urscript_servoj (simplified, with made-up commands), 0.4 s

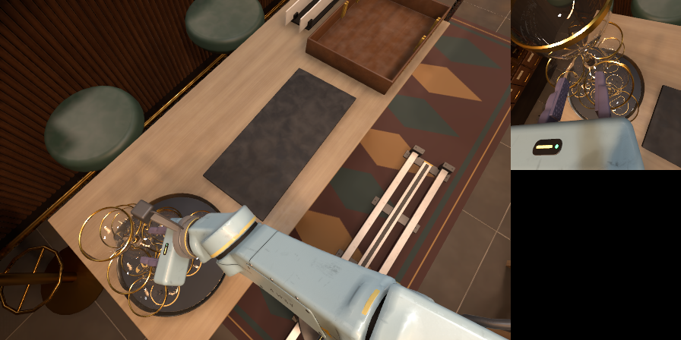R joints -15 14 -6 118 110 28 44, 597 163 263, 73 48 -49, 55 -84 0, 41. Torso joints 493. Base. Camera 393 73 731, 28 -25 -93, -76 -65 -5
servoj([-0.2695, 0.2515, -0.1073, 2.0618, 1.9120, 0.4850, 0.7628])
rq_move(110)
set_torso([0.493])
set_base([0.000, 0.000, 0.0000])

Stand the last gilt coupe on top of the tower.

servoj([-0.2206, 0.1263, -0.1373, 2.1379, 1.8560, 0.4238, 0.8658])
rq_move(0)
